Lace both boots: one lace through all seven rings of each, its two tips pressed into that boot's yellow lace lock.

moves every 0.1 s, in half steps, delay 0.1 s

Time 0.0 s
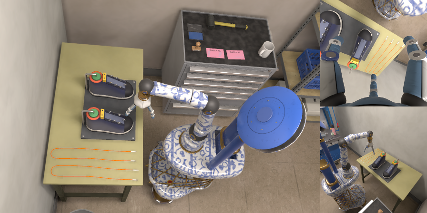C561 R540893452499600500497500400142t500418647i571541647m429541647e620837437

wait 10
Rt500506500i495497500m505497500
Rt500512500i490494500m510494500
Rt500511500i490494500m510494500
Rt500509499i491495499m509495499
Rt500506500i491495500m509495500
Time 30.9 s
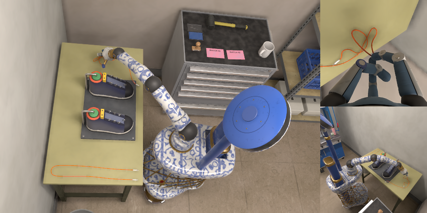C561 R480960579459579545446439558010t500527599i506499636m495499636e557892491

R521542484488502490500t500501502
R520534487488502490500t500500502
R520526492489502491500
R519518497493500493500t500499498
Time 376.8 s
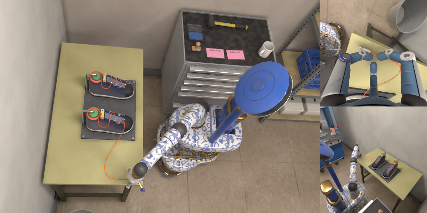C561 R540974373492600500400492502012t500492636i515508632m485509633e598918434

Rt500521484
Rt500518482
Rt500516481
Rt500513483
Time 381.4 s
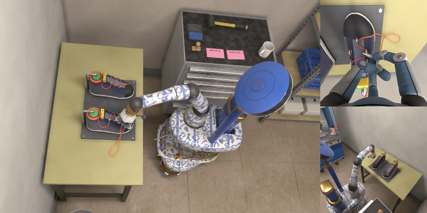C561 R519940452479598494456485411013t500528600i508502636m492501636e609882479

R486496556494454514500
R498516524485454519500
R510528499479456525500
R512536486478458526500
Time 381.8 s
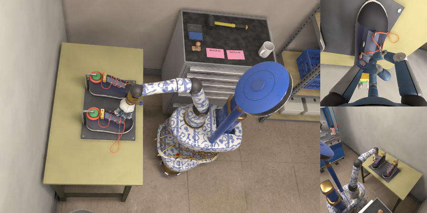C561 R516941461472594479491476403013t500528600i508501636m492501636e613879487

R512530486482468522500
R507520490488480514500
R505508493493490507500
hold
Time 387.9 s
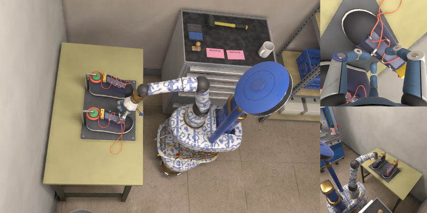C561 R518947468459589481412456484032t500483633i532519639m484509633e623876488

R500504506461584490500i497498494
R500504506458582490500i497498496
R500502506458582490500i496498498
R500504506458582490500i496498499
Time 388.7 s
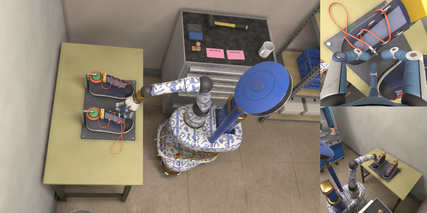C561 R518949471449584482464499593025t500483632i523513633m484509633e627875488

R500502503476538495500i496498500
R499500501487520498500i496498500
R499500501496508498500i495498500
Ri496498500
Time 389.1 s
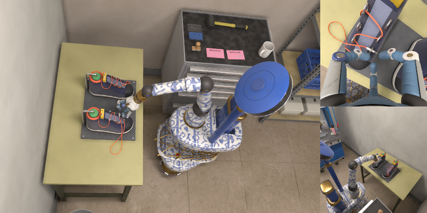C561 R518949471447583482489515598022t500483632i519511633m484509633e628875488

hold
Rt500500502
Rt500510506
Rt500515499
Rt500521489
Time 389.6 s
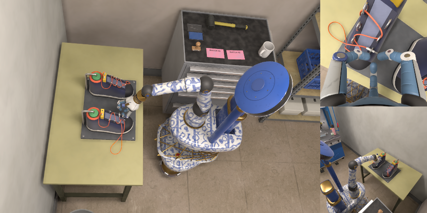C561 R518949471448583482489515598018t500484635i515509633m484509633e628875488

Rt500522486
Rt500520484
Rt500518482
Rt500516481
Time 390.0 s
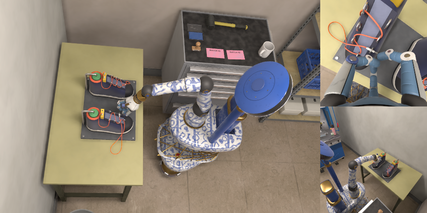C561 R518949471448583482489515598015t500511623i515509633m484509633e628875488

Rt500512485
hold
hold
R497502497501498501500
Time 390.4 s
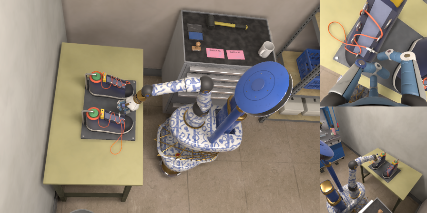C561 R518949471448583482489515598026t500527603i515509633m484509633e628875488

R493506493503496500500
R489514491504494499500t500500501
R486516491504492502500
R486516494t500500499
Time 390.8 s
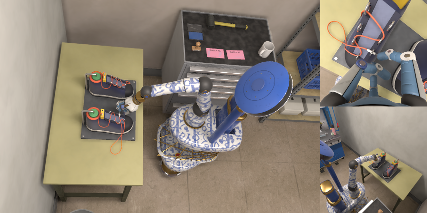C561 R516951470448584482486513598026t500528602i515509633m484509633e626875487

R489516497501498501500t500500498
R493512498
R496506501
R497502500
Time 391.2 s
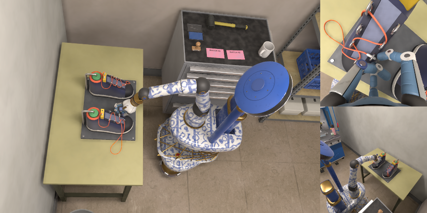C561 R514954469448583482484511598026t500528601i515509633m484509633e623876486

Rt500500501
R500500500
Rt500500502
Rt500500501i492495502m508496502
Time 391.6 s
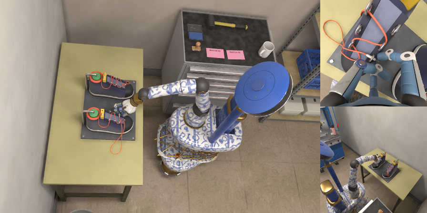C561 R513954469448583482484511598026t500528601i515509633m484509633e623876486

Ri491495500m509495500
Rt500500498i491494499m509495499
Ri489494495m511494496
Ri489494494m511494495
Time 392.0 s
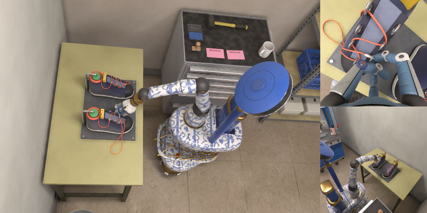C561 R513954469448583482484511598014t500528601i508504633m492504633e623876486

Ri488494493m511494494
Rm512495493
Rt500500501i489497493m512496493
Rm512497493
Rt500500502
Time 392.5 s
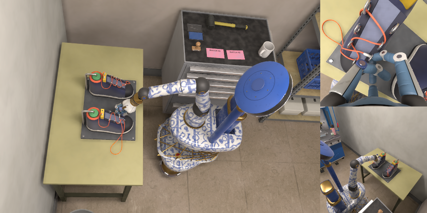C561 R513954469448583482484511598012t500528601i507501634m493501634e623876486

Ri488497492
hold
hold
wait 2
R500500500
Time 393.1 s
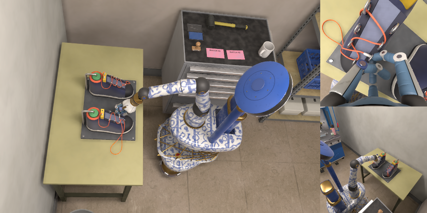C561 R513954469448583482484511598012t500528603i507501634m493501634e623876486

R501498507
R502494520
R504490534500502497500
R511492550496512490500
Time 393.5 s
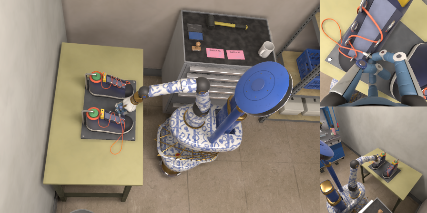C561 R514953472448584482484511598012t500528603i507500634m493500634e623876487

R517496560492524483500
R528508564487544468500
R537524564484566455500
R546540556487580450500
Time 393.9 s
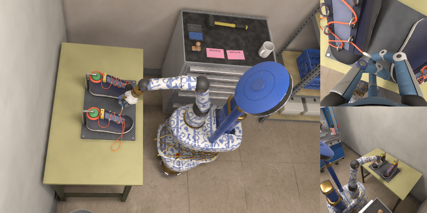C561 R519954485460591487512520597012t500528603i507500634m493500634e623876488

R555546548492586450500e463516477
R558552539499586452500e462518473
R558556534505584455500
R548558529509568465500
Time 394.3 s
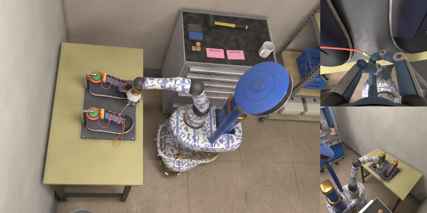C561 R532965496490599497572509568012t500528603i507500634m493500634e615879485

R533558518511546476500
R504552499506524486500
R480542481502510496500
R469528472
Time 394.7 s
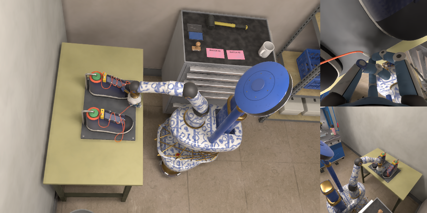C561 R536977498505600502590494544012t500528603i507500634m493500634e607883481

R470518470
R480512481
R490508493
R497504497
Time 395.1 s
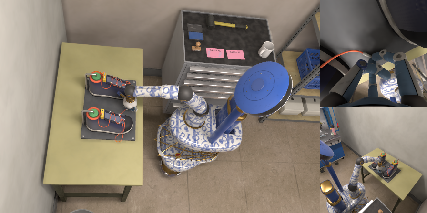C561 R531981493505600503590494543012t500528603i507500634m493500634e601887478

R499502499
hold
hold
Ri494499497m506499497
Ri499500500m501500500
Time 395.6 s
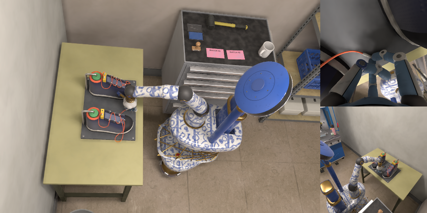C561 R531981493505600502590495543012t500528603i507500634m493500634e601887478

Rt500499500i501501500m499501500
Rt500498501i502501500m498501500
R500494500t500497501i502502500m498502500
R500486500500498500500t500495504i503502500m497502500
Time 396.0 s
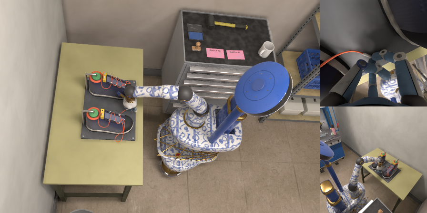C561 R531981493505600503590494543013t500527603i508500634m492500634e601887478

R500476500500492500500t500481516i505505499m495505499
R500472500499482499500t500472522i508508499m491508499
R499476499497462500500t500471520i506507499m494506499
R496484498496440501500t500475513i503504499m497504499
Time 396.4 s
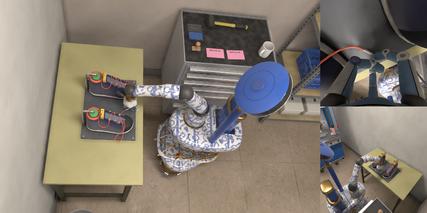C561 R531977493505600503587494549009t500511618i513505633m488505633e602886479

R496492498496424501500t500483508
R496496498496414501500i499500500
R496498498494410503500t500495502
R494498497494410503500t500498501
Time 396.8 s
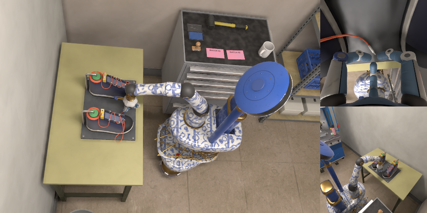C561 R530974492503600502548497587018t500485632i516509633m485509632e604885482

R496500498497412503500
R496500498497410503500
R496498498497410503500
R494498497498410504500
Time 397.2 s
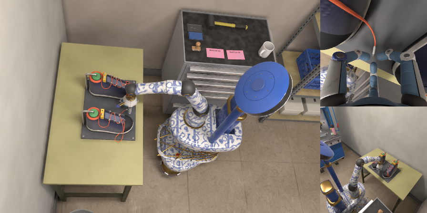C561 R529974492500600500482500598018t500483632i515508633m485509632e605884485

R496498496498410504500
R497498497498410504500
R496498498501412504500
R494498497501412504500
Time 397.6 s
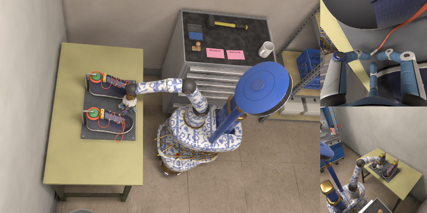C561 R528974491497600499424499565018t500483633i515508633m485509632e605883489

R494498497501410504500
R496498498503410506500
R497500497503414506500
R497500497503424506500
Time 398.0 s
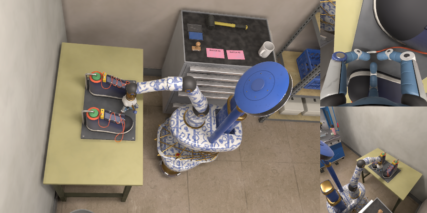C561 R526974491494600498400494502018t500483633i515508633m485509632e606883492

R497498500501442504500
R499498499500462503500
R499500499501482501500
hold
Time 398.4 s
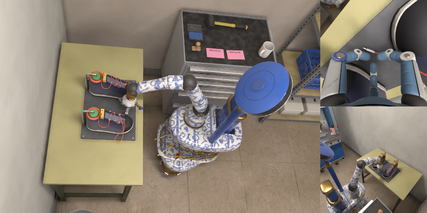C561 R526974490492600496409491459018t500483633i515508633m485509632e607883494

hold
Rt500505504
Rt500511504
Rt500517496
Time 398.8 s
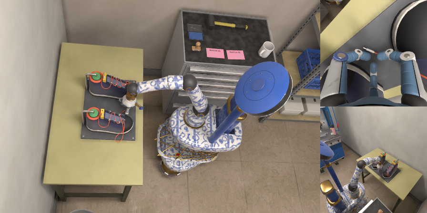C561 R526974490492600497410491457017t500485635i515508633m485509632e607883494

Rt500522486
Rt500521485
Rt500519483
Rt500517482
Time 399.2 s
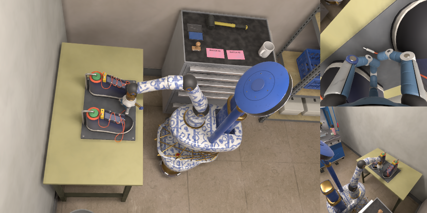C561 R526974490492600497410491457014t500510622i515508633m485509632e607883494

Rt500515481
hold
hold
R501504501
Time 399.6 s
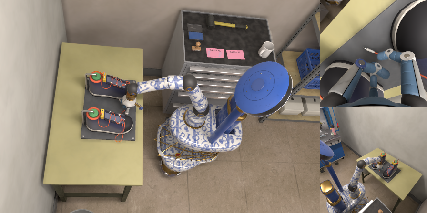C561 R526974490492600497410491457025t500527602i515508633m485509632e607883494

R503512503500498500500
R503520503
R504524502t500500501
R504524502
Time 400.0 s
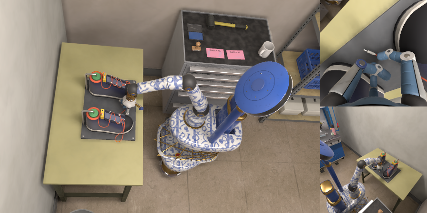C561 R526977490492600496411491456026t500528601i515508633m485509632e606883494

R503522503
R501516501
R500510500t500500499
Rt500500498
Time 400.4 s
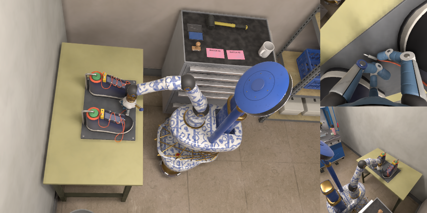C561 R527981491492600497411491456026t500528602i515508633m485509632e605884494

hold
hold
Ri492496502m508496502
Rt500500501i491495500m509495501
Ri490495498m509495499
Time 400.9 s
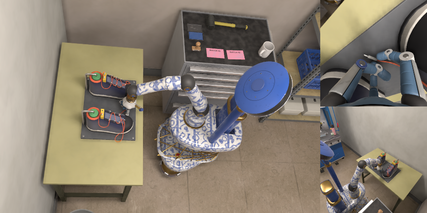C561 R527981491492600497411491456021t500528600i512507634m487507634e605884494

Rt500500502i489494495m511494495
Ri489494494m512494493
Ri488496494
Rt500500498m511497494
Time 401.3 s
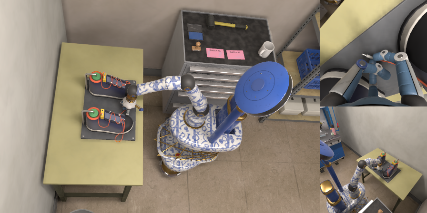C561 R527981491492600497411491456013t500528602i508501634m492501634e605884494

hold
Rm511499494
hold
hold
R500492500
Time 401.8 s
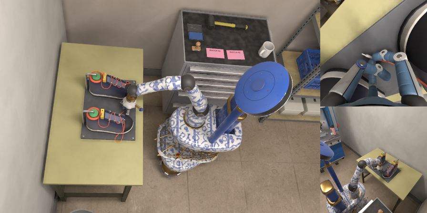C561 R527981491492600497411491456013t500528600i508501634m492501634e605884494

R500480500500504500500
R497460500500520503500
R494444500503540506500
R492430500505560509500
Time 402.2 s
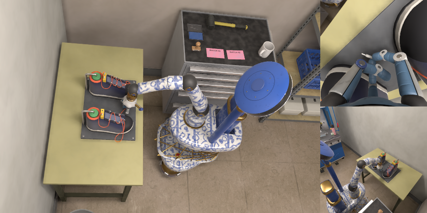C561 R526975491490600498407490466013t500528600i508501635m492501634e607883493

R487424498505576514500
R487422498503586519500
R487422498502588520500
R487422495500588524500
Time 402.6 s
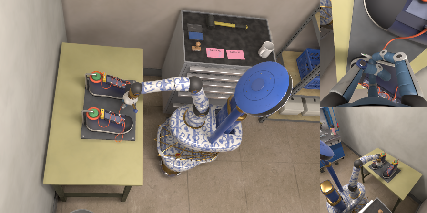C561 R524958491481598509405480522013t500528600i508501635m492501634e614879489

R486428491497586527500
R483440478494584529500
R477452464493584534500
R475464447490584536500
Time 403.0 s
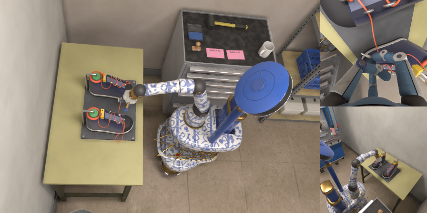C561 R520943488471593521443465575013t500528600i508501635m492501634e618878485

R476474438488580538500
R476486435489568535500
R476496438489554529500
R478508441492532518500
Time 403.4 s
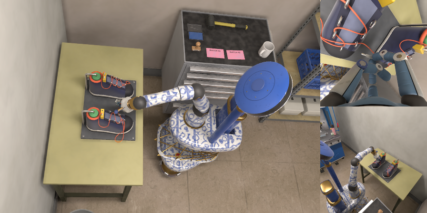C561 R514938475462587532501465594013t500528600i508501635m492501634e616879478

R482518448495514510500
R489516464498506504500
R494512479
R498506489
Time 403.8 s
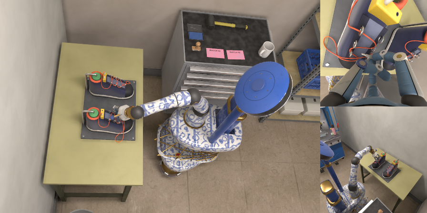C561 R511941465461585535514468594013t500528600i508501635m492501634e612883472

hold
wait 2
R500500500
hold
hold
